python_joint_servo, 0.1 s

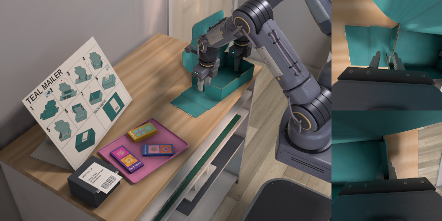R joints -28 49 -35 102 9 36 6, 473 -183 21, 1 -1 -100, -18 -98 1, 9. L joints -18 46 -3 94 -19 39 20, 511 58 60, 11 -13 -99, -17 -98 11, 36. Torso joints 515. Base. Camera -83 1233 1040, 42 -63 -65, -83 -55 0
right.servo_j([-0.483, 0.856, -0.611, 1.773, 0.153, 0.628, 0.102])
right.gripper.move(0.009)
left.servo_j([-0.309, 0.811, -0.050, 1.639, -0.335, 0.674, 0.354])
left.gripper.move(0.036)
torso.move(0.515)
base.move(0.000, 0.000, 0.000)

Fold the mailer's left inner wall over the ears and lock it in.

right.servo_j([-0.458, 0.884, -0.590, 1.773, 0.167, 0.598, 0.091])
right.gripper.move(0.000)
left.servo_j([-0.347, 0.815, -0.047, 1.658, -0.321, 0.719, 0.382])
left.gripper.move(0.020)
torso.move(0.513)
